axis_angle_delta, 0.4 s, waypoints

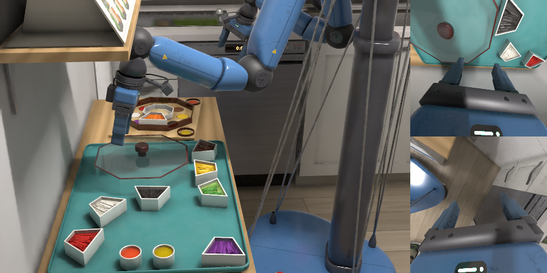R 359 -275 916, 35 -8 -93, 81 -48 34, 94. L 464 506 934, 19 12 -97, -23 97 8, 65. Base. Camera -9 1533 1479, 22 -87 -44, -97 -25 0

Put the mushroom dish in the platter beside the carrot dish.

right position: 0.1 0.0 0.0; rotation: 0.31 0.88 0.36 0.8
left position: -7.9 5.8 -5.3; rotation: -0.54 0.84 0.07 12.5
base: 0.0 0.0 0.0
